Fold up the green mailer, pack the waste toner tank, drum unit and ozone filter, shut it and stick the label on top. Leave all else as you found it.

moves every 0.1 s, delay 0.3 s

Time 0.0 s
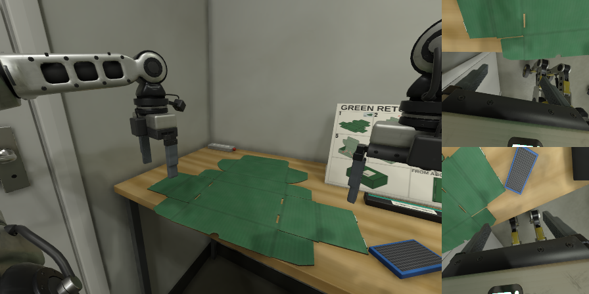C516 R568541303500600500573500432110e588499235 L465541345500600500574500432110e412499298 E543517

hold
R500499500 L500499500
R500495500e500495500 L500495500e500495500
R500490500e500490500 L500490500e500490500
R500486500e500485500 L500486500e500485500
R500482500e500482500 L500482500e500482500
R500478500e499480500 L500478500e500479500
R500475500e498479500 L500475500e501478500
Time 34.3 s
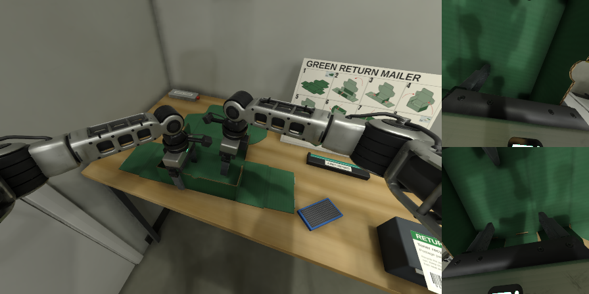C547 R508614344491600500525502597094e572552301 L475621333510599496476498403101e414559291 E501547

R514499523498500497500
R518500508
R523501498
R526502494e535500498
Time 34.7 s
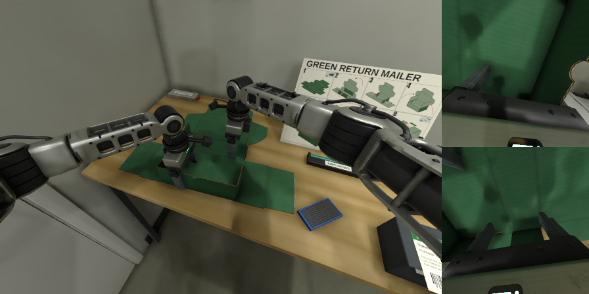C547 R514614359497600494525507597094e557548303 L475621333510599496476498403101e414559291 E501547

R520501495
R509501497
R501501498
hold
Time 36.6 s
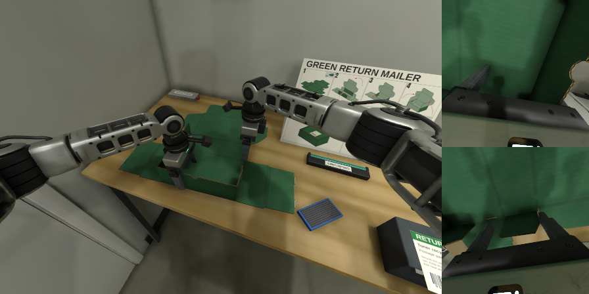C547 R525614356498600494525506597095e569548303 L475621333510599496476498403101e414559291 E501547

R494484484
R493486481
R493489478
R493492476
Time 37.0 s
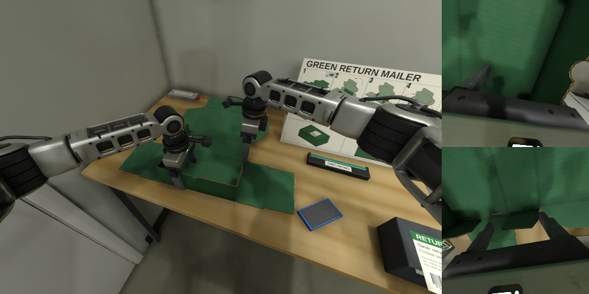C547 R524607352499600496525505597095e573546303 L475621333510599496476498403101e414559290 E501547

R493495475
R492499474
R492503474
R492507474e506504497
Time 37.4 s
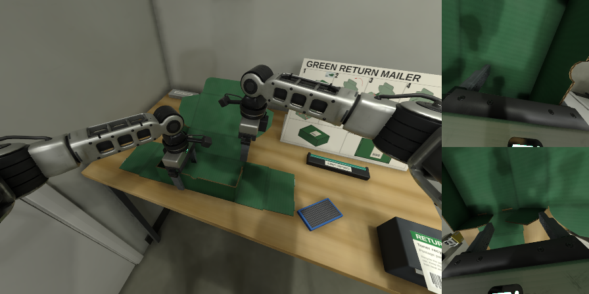C547 R522601344499600497525504597095e579545302 L475621333510599496475498403101e414559291 E501547

R493511474e506504497
R494515476497500500500
R496516483500500499500
R499516491502500499500
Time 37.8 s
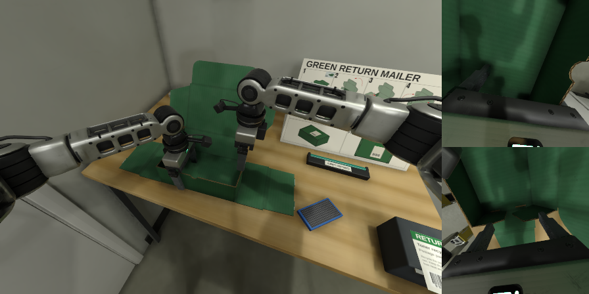C547 R519600334499600497525503597094e582545301 L475621333510599496475498403101e414559291 E501547

hold
hold
R502510501497500500500
hold
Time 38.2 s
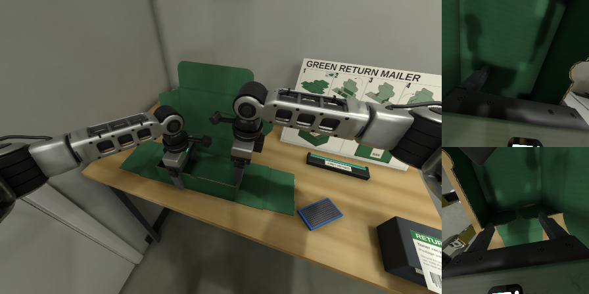C547 R517602328500600503525497597093e584546300 L475621333510599496475498403101e414559291 E501547

R502509501496500500482
R502508502493500501500
R502506503491500502500
R501510500
R500514495
R500513495
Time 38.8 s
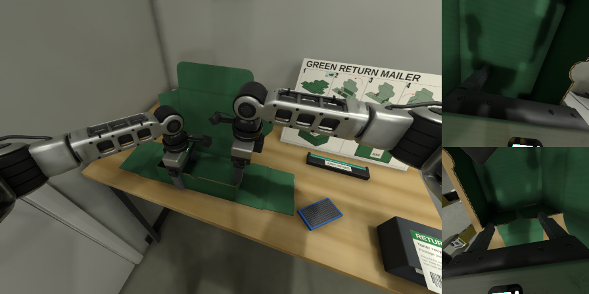C547 R517602328500600500525500597093e584546300 L475621333510599496475498403101e414559291 E501547

R501511498
hold
hold
L499503498498501501500
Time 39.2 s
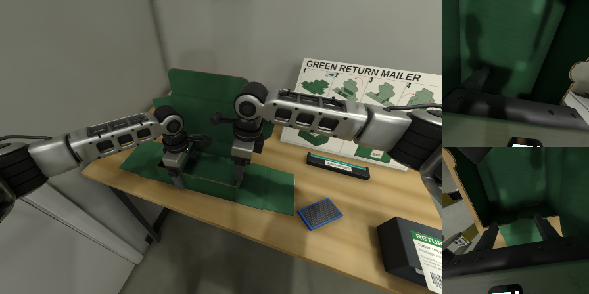C547 R517603327498600497525503597075e584547300 L475621333510599496475498403101e414559291 E501547

L499495498499503500500
L499476499
L500456501
L500450500
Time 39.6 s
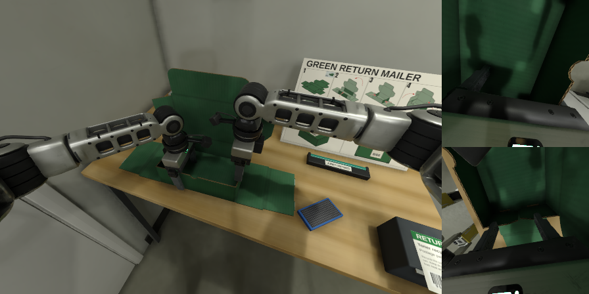C547 R517603327499600497525503597076e584547299 L475621332509599496474498404100e414558290 E501547

L499454501499496500500
L493473508500478499500e492487500
L488492514502459498500e488495494
L485499517502451497500
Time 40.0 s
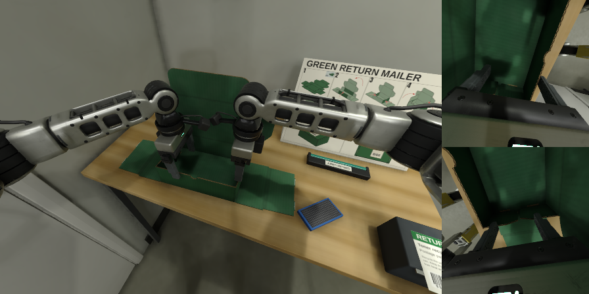C547 R517603327499600497525503597076e584547300 L475602332510599495474498404100e412552292 E501547

L484500517502450497500
L484500517502449497500
L484500517502449497500
L483500518503449497500
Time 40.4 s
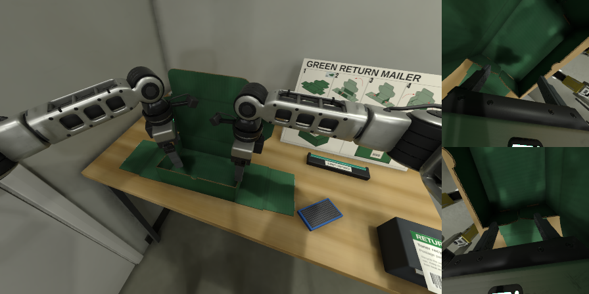C547 R517603327499600497525503597076e584547299 L469597338513599505534501406100e407550290 E501547

L484501516503453497500
L491507510501471498500
L497515504500490500500
L500530501
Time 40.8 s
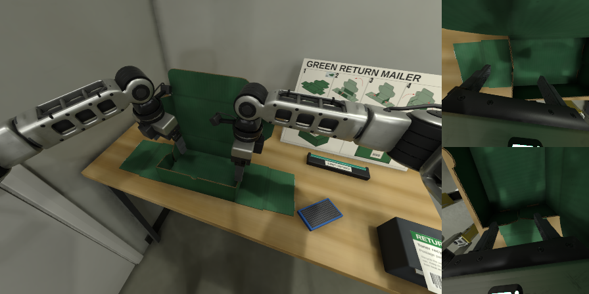C547 R517603327499600497525503597076e584547299 L462597345508598518590501457100e404552287 E501547

L501542500e502513495
L500547500e503514495
L500542501
L500525501
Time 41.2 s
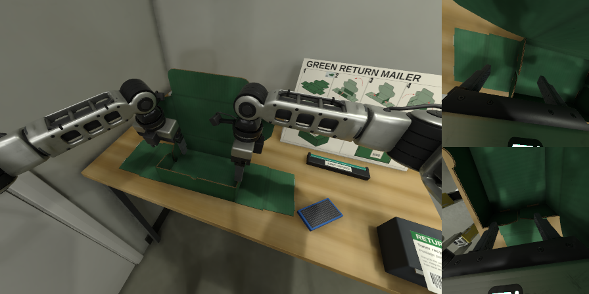C547 R517603327499600497525503597076e584547300 L460607346505598520596500473100e405555286 E501547

L500508501
L500501501
hold
L500501501500500500460
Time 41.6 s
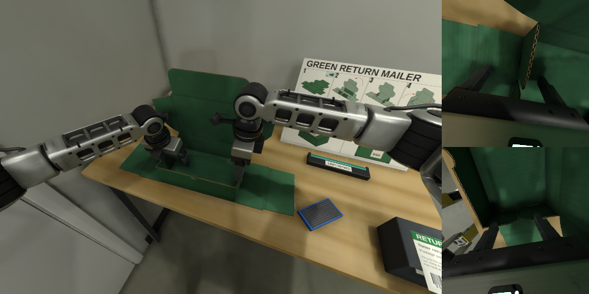C547 R517603327499600497525503597076e584547299 L460620346506598520596500473100e407561284 E501547

L500501501500500500460
L500501501500500500460
L500501500500500500460
L500501500500500500460
L500501501499500500481
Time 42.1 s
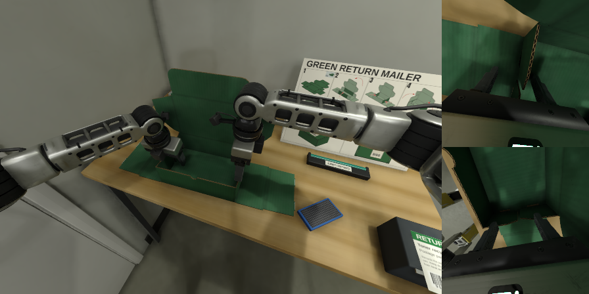C547 R517603327499600497525503597076e584547299 L460621346506598520596500473059e407561284 E501547

hold
hold
hold
hold
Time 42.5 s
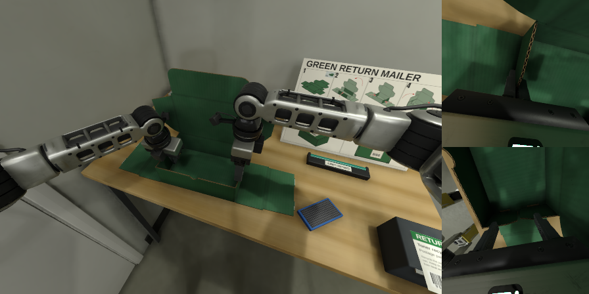C547 R517603327498600497525503597075e584547300 L460620346506598521596500472003e406561284 E501547

hold
L499504501
L499507501
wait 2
R500492498496500498490 L499501501499500499500
R501475498495503498500 L499496501498500497500
R515470498494520504500 L499493500498500496500
R533478494493538509500 L500491500499499496500
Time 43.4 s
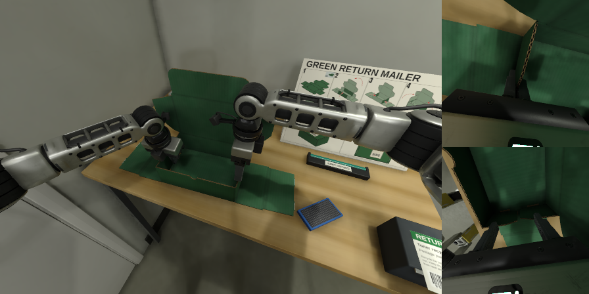C547 R517603327498600497525503597075e584547300 L460621346506598521596500472003e407561284 E501547

R541486493493546511500e551500472 L501493500499499496500
R540489493493546511500e551499466 L500494500499500496500
R543499489494542510500e551502457 L499495500499500496500
R549510486495539508500e550502448 L500494500499500496500
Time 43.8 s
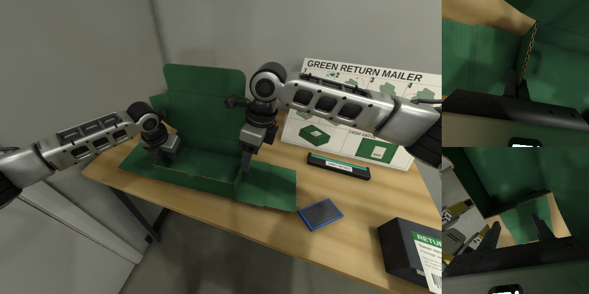C547 R524593325491599490552513584065e592544296 L460618346510598519596495473003e405560283 E501547

R552516484496537508500e545498442 L500494500499500496500
R553519484496536508500e540493437 L499496501499500497500
R555525484497537509500e533485435 L499498500
R552528485498534509500 L500499500500500499500
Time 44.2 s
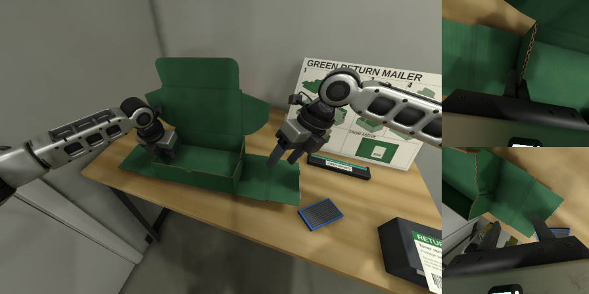C547 R544592320471595494590530533065e615544277 L460615346516597517596489473003e404559282 E501547

R533518491499521506500
R511506497
hold
hold
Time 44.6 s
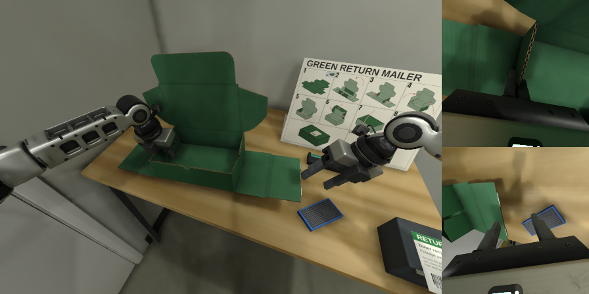C547 R568602314459590510588543481065e630539250 L460614346518597516595486473003e403559282 E501547

hold
hold
R499499500
L501500499
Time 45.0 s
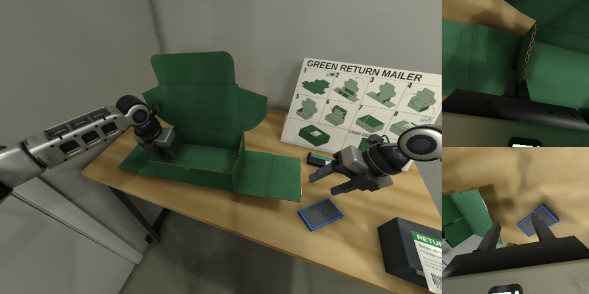C547 R571604313458590512586544475065e632537247 L460614346519597516595486473003e403559282 E501547

hold
hold
hold
R494508501
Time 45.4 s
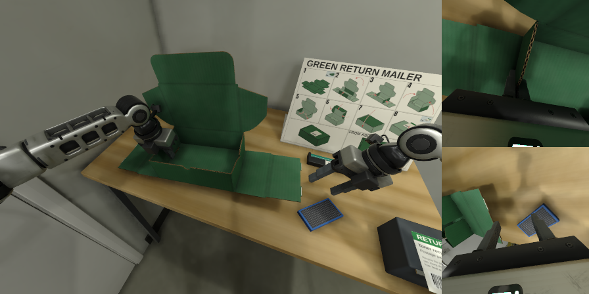C547 R570604313458590512586544475065e631537247 L460614346519597516595486473003e403559282 E501547

R489516503
R487518504
R488514503
R490503502
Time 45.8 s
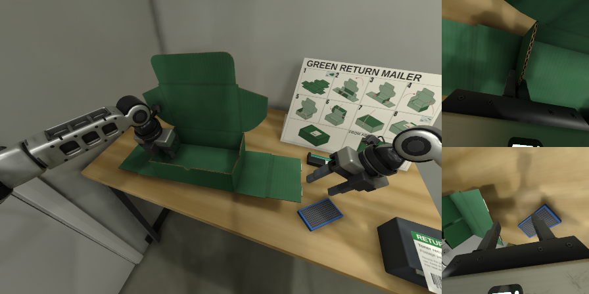C547 R568606313458590512586544476065e631538248 L460614346519597516595486473003e403559282 E501547

R493492502501500502500
R492487503502500506500 L502502499501500500500
R490488503503500509500 L503504499501500502500
R487491504504500512500 L503506499501500503500
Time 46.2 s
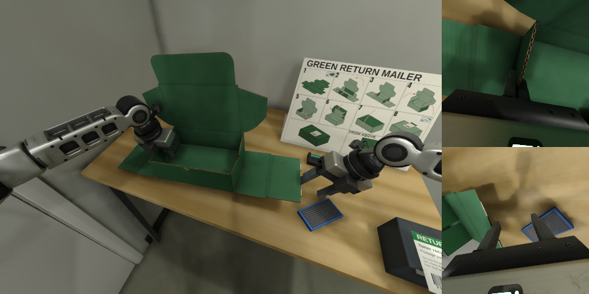C547 R564609314457590512586544475065e629542252 L459614346518597516595487473003e403559282 E501547

R484493505504500514500 L503506499501500504500
R479494506504500513500 L503507499501500504500
R475493508504500511500 L503508500502501505500
R471492509502500508500 L502511499501501504500
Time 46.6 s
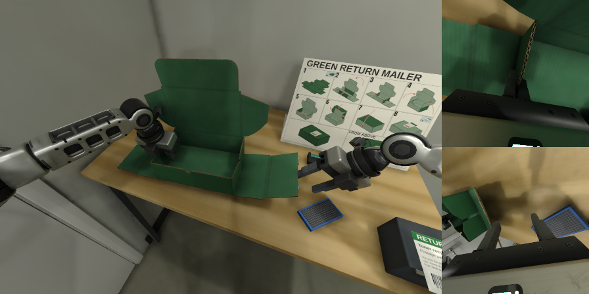C547 R559605316444582516578558478065e630541250 L459617346514597518596491473003e404560282 E501547

R469491509501500505500 L502512499501500503500
R470488509 L502507499
R471486509
R471487509
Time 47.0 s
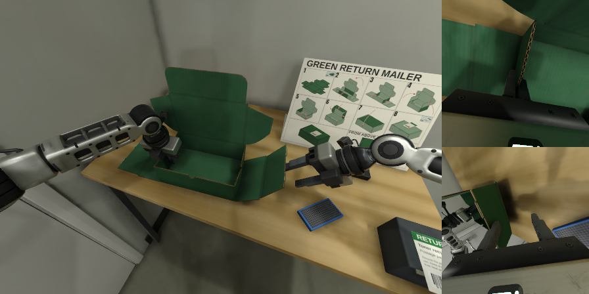C547 R548602319433572519569570480065e629545253 L460620346507598520596499473003e406561283 E501547

R471490509500500500500e488505523
R466494509e486506525
R466497510
R472500509 L501505500
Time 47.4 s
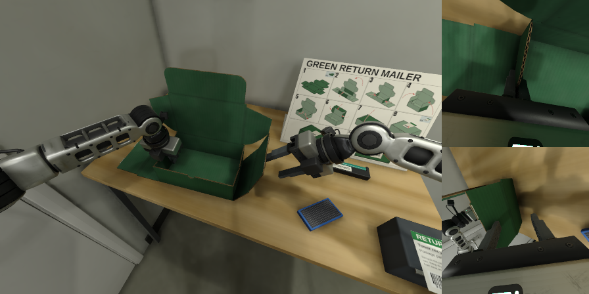C547 R536596323432571520568571480064e624548261 L460620346507598520596499473004e406561284 E501547

R478504507
R481507506499500497500
R483509506498500494500
R486511505497500490500
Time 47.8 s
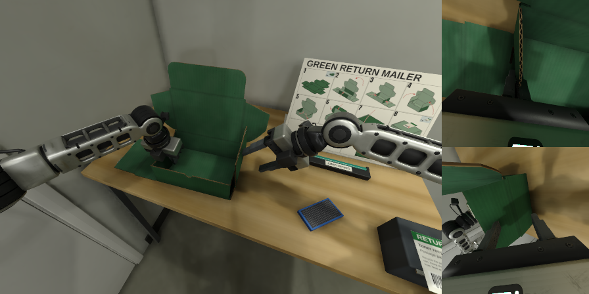C547 R522594327432571519568571481065e618551271 L460621346507598520596499472005e406561284 E501547

R489513504496500486500
R492513502495500483500
R496512501494500482500
R499512500494500481500
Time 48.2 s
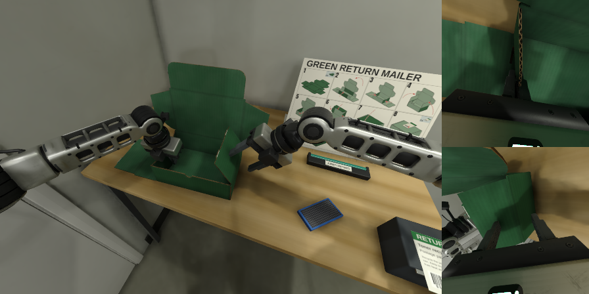C547 R515598329440578517575562478066e610554279 L460621346507598520596499472005e406561284 E501547

R501512500494500481500
R500513500495499483500
R499514501495499485500
R501514500495500486500
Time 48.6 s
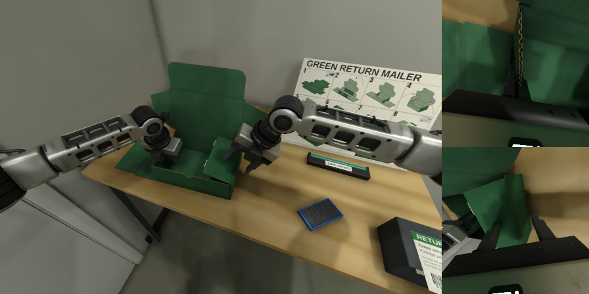C547 R513603329464593511589538474066e599552290 L460621346507598520596499472005e406561284 E501547

R504513499496500487500e480495511
R506514498496500488500
R507514499498500490500
R508513502505500491500
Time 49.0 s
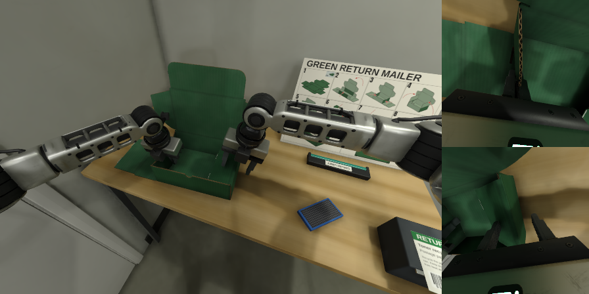C547 R513608329485599505595516473065e588550297 L460621346507598520596499472005e406561284 E501547

R510511506512500490500
R509509508515501492500
R506507509515501494500
R505506509515500495500
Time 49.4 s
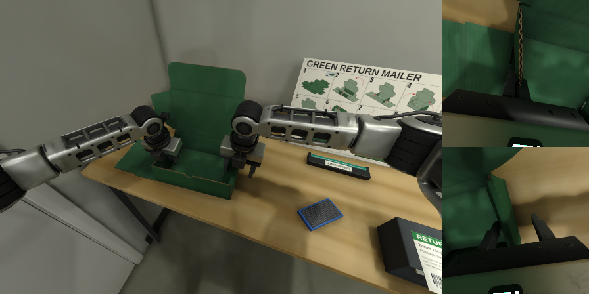C547 R516613330500600509596502473066e583549299 L460621346507598520596499472005e406561284 E501547

R504505508514500495500
R503504505508500497500
hold
hold
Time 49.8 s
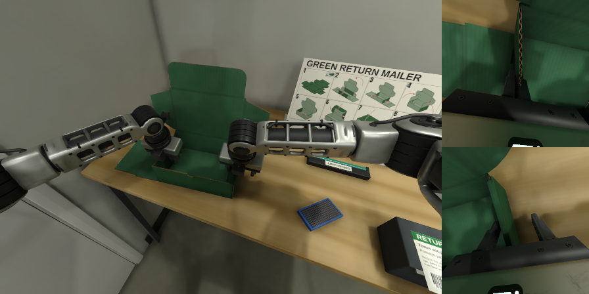C547 R518615333508594532596501473066e583550299 L461621346506598520596499473004e407561284 E501547

hold
R501501501500501499460
R501501501500501499460
R503502501499500499460
R503502501499500499473
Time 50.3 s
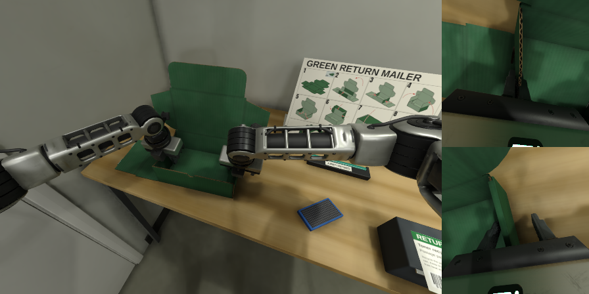C547 R519616334509593536596501473066e583550299 L460621346506598520596499473004e407561284 E501547

hold
hold
hold
hold
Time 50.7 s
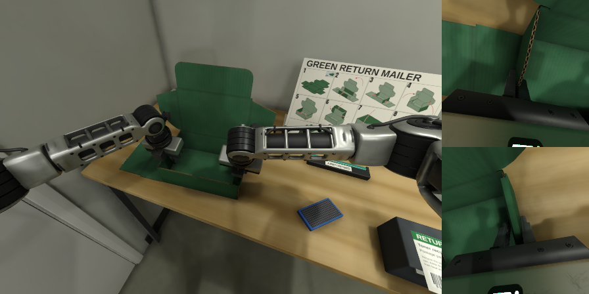C547 R518615334509593537596502473021e582550299 L461620346505598520596500473003e407561284 E501547

hold
hold
R500503501
hold
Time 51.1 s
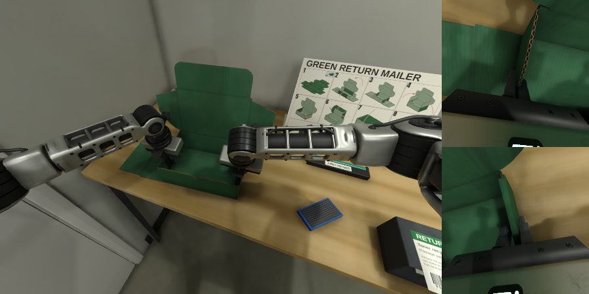C547 R518615334509592537596502473017e583550299 L461620346505598520596500473003e407561284 E501547

R499504501
R499508501
R499514501e496503500
R499521501
